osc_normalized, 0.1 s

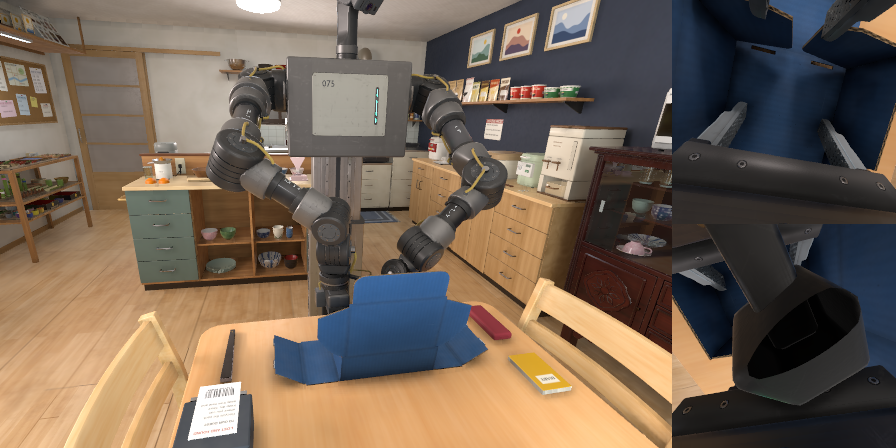R 463 -80 793, 10 1 -100, 99 4 10, 41. L 448 6 736, 1 -34 -94, -100 -4 0, 92. Base. Camera 1139 -186 1290, -94 14 -31, 14 99 2

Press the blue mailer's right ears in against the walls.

[-0.002, 0.000, -0.003, 0.000, -0.009, 0.000, 0.23, -0.011, 0.064, 0.103, 0.006, 0.002, 0.049, 0.05, 0.000, 0.000, 0.000]
